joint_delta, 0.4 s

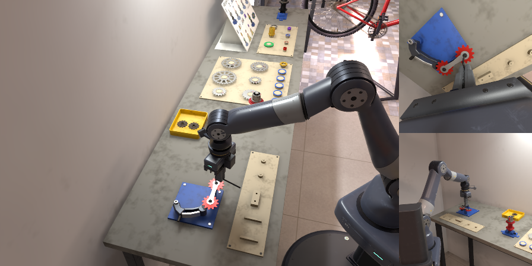R joints 38 42 68 0 70 -153, 473 -324 111, -1 0 -100, -90 -43 1, 3. Torso joints 512. Base. Camera 838 255 929, -34 -66 -67, -87 49 -4

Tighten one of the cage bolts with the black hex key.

R502505511500485499498 B500500500
